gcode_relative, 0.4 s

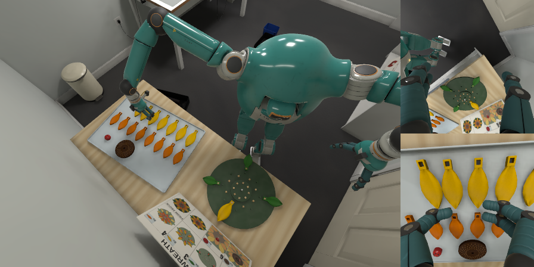R 206 -666 841, 0 -1 -100, 31 95 -1, 49, tips 0 -34 131, 12 33 132, -12 33 131. L 359 223 1059, 0 1 -100, 93 36 0, 126, tips 0 75 145, 12 -74 147, -12 -74 147. Base. Camera 640 -198 1711, -40 -14 -90, -24 97 -5

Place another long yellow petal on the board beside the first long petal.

T1 G91 G1 X-44.1 Y-60.1 Z-16.2 A0.3 B-0.1 C0.7 S49.4
